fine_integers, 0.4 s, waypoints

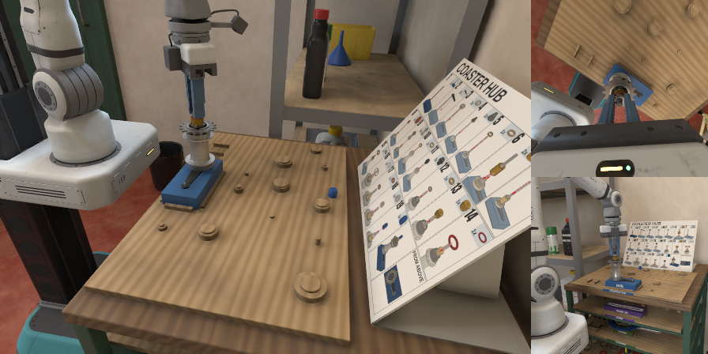R 405 -106 1024, 0 0 -100, 62 -78 0, 16. Camera 618 -668 1241, -11 84 -52, 99 16 4
40483,-10604,102416,-29667,-10326,-44,1622

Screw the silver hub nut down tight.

40484,-10598,102405,-31423,30,-45,938
